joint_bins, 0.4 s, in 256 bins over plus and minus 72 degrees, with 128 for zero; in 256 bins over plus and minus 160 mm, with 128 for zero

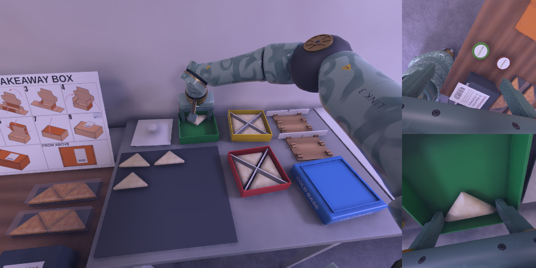R joints 109 20 -122 65 -106 66 -136, 686 -195 25, 30 -8 -95, 25 97 0, 87. L joints 127 108 -98 138 148 -136 -8, 286 429 155, -1 0 -100, 100 0 -1, 110. Torso joints 235. Base. Head -21 46. Camera 187 -28 470, 66 -25 -71, -35 -94 0

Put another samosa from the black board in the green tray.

128 128 128 128 128 128 128 237 128 128 128 128 128 128 128 255 128 128 128 128 128 128
